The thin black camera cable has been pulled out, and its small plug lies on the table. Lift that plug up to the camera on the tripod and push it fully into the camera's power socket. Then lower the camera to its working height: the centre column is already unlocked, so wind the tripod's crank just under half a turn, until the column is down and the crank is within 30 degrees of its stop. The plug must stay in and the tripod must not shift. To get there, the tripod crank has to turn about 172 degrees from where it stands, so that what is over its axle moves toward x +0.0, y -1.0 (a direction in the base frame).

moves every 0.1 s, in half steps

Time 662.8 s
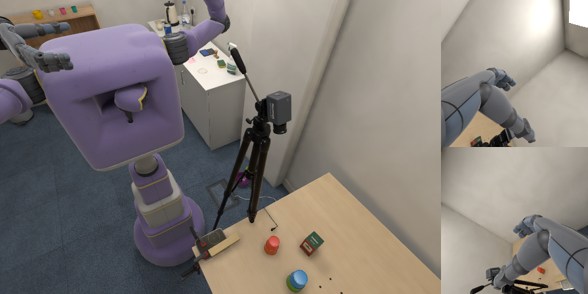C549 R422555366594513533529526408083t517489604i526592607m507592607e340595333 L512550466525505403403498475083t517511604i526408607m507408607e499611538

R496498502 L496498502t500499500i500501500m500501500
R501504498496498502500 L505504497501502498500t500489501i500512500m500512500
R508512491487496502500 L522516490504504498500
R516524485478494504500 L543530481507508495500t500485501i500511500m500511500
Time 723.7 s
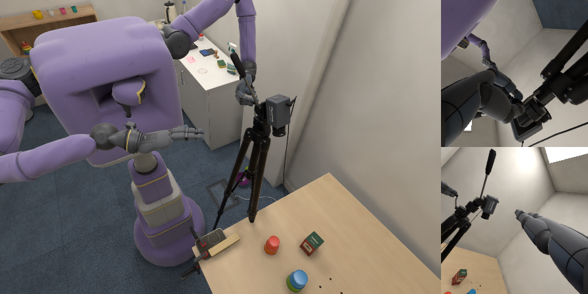C549 R473629360561579502579439501026t552588563i526630585m507630585e357619335 L531641432550500413587496549007t518475605i526452606m507452606e516569508

Lt500503500i500497500m500497500
Lt500507500i500491500m500491500
Lt499514500i500481500m500486500
Lt499510500m500485500
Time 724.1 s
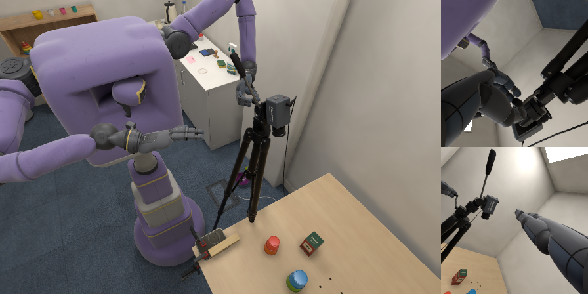C549 R473629360561579502579439501026t552588563i526630585m507630585e357619335 L531640432550500413587496550029t517484606i526439607m507439607e516569508

Lt499504500i500491500m500492500
Li500498500
hold
Lt500499500
hold
L493498505
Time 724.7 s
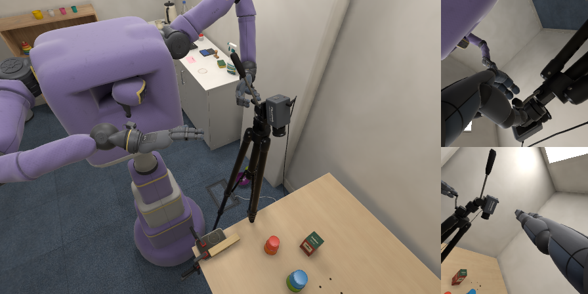C549 R473629360561579502579439501026t552588563i526630585m507630585e357619335 L531640432550500413587496550035t517485605i526434607m507434607e516569508

L488496514
L485496524
L481498537
L486504546
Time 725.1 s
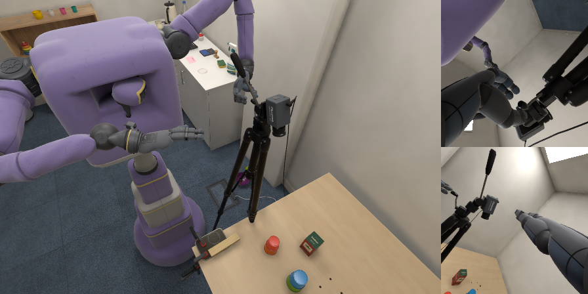C549 R473629360561579502579439501026t552588563i526630585m507630585e357619335 L529641438550500413587496550035t517485605i526434607m507434607e515567508

L506514551
L523520552
L529524552
L530524548
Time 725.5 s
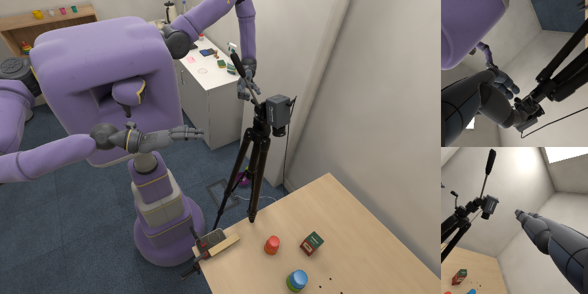C549 R473629360561579502579439501026t552588563i526630585m507630585e357619335 L534646450549500413587496549035t517485605i526434607m507434607e516570509

L527522542
L522518538
L515512529
L508506518
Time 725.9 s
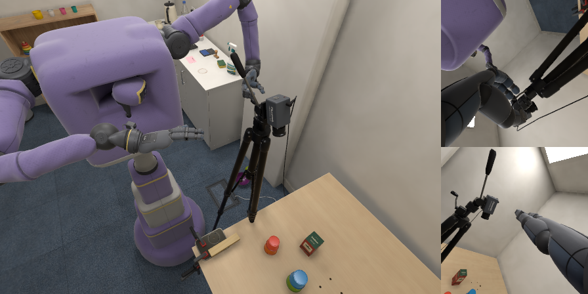C549 R473629360561579502579439501026t552588563i526630585m507630585e357619335 L539650456549500413587496549035t517485605i526434607m507434607e518575510

L502502510
hold
hold
hold
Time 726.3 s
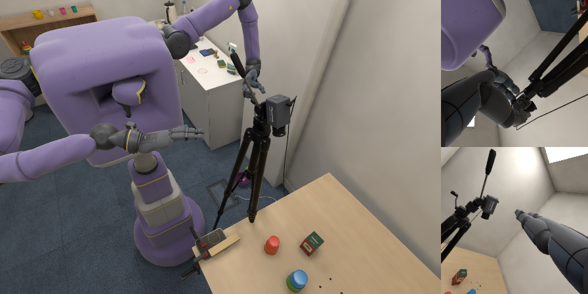C549 R473629360561579502579439501026t552588563i526630585m507630585e357619335 L540650457549500413587496549035t517485605i526434607m507434607e518576510

hold
hold
hold
hold
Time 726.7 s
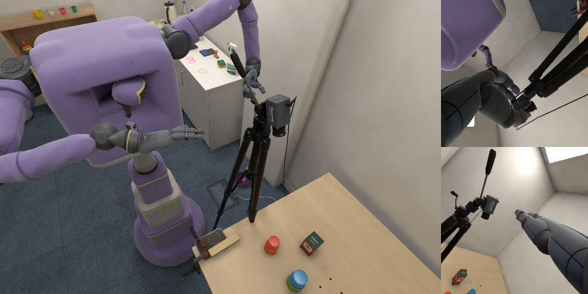C549 R473629360561579502579439501026t552588563i526630585m507630585e357619335 L540650457550500413587496549035t517485605i526434607m507434607e518575510

done
